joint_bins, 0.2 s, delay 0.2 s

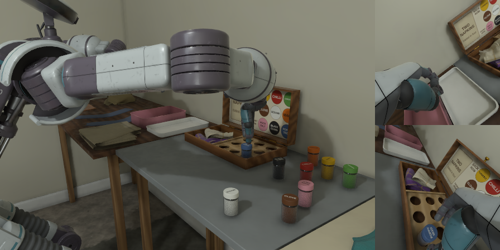R joints -31 110 53 106 110 -40 -23, 711 -356 116, 1 1 -100, 68 73 2, 54, tips 21 21 153, 30 95 155, 6 95 154. L joints 149 74 -113 131 65 -60 55, 646 278 207, 8 -1 -100, -98 17 -8, 0, tips 44 -96 117, 41 -136 150, 8 -50 80. Torso joints 369. Base. Camera -131 -1148 497, 56 78 -28, 81 -59 -4

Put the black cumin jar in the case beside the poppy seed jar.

129 120 129 119 138 119 109 120 128 128 128 128 128 128 128 129 128 128 128 128 128 128 128 128 0 128 128 128 128 128 128 128 128 128 128 128 128 128
